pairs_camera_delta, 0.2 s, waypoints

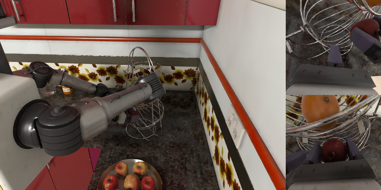R -53 107 1077, 82 4 57, 50 45 -74, 69. L -109 80 1166, 80 58 17, -20 52 -83, 0. Base. Camera 796, -1 -85 -53

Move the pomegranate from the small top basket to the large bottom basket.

R: position x=+22 y=+7 z=+18 rotation rx=+0.2 ry=+0.0 rz=-0.3 grip=-2 | L: position x=+0 y=+0 z=+0 grip=+1 | base forward=+0 left=+0 turn_left=+0.0
